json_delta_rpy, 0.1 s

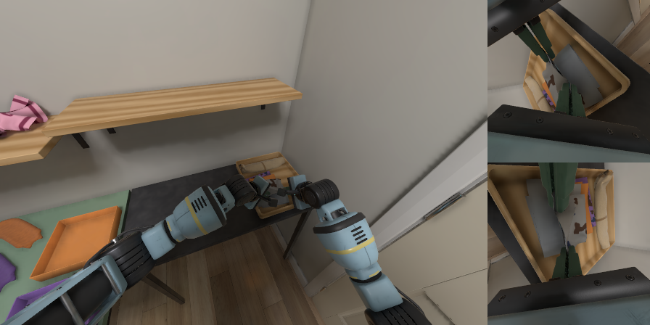R 598 -175 68, 64 21 -74, 71 21 67, 3. L 583 -90 63, 48 -50 -72, -49 54 -69, 3. Base. Head 0 42. Camera 180 0 597, 74 0 -67, 0 -100 0

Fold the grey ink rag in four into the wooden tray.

{"right": {"position": {"x": -1.9, "y": -0.2, "z": -1.6}, "rotation": {"roll": 0.0, "pitch": 0.7, "yaw": 0.0}, "grip": 0.03}, "left": {"position": {"x": -1.6, "y": -0.8, "z": -1.6}, "rotation": {"roll": 0.3, "pitch": 0.3, "yaw": 0.5}, "grip": 0.04}}
